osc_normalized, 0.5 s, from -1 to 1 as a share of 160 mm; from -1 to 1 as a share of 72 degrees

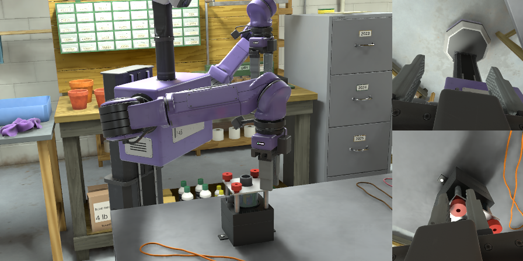R 540 -313 148, 0 1 -100, -2 -100 -1, 27. L 324 154 321, 0 0 -100, 0 -100 0, 94. Base. Camera 919 -1254 550, -50 83 -26, 86 51 -4

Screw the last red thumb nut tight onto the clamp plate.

[-0.177, 0.026, 0.000, 0.000, 0.000, 0.000, 0.44, 0.000, 0.000, 0.000, 0.000, 0.000, 0.000, -1.00, 0.000, 0.000, -0.001]
